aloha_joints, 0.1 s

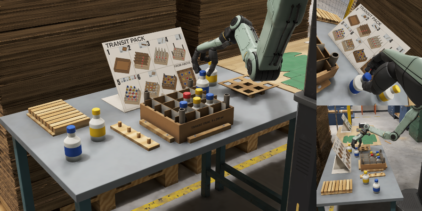R joints 28 27 79 36 -78 -52, 704 -176 122, 13 6 -99, 90 42 14, 32, tips 20 30 148, 31 81 150, 8 81 149, -13 49 80. Torso joints 702. Base. Camera -815 994 780, 78 -48 -39, -53 -85 -2
[0.485, 0.473, 1.382, 0.620, -1.358, -0.901, 0.28, 0.020, 0.030, 0.148, 0.031, 0.081, 0.150, 0.008, 0.081, 0.149, -0.013, 0.049, 0.080, 0.702, 0.000, 0.000, 0.000]

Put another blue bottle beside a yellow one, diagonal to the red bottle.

[0.485, 0.468, 1.374, 0.621, -1.345, -0.909, 0.23, 0.020, 0.033, 0.148, 0.031, 0.077, 0.150, 0.008, 0.077, 0.149, -0.013, 0.048, 0.079, 0.702, 0.000, 0.000, 0.000]
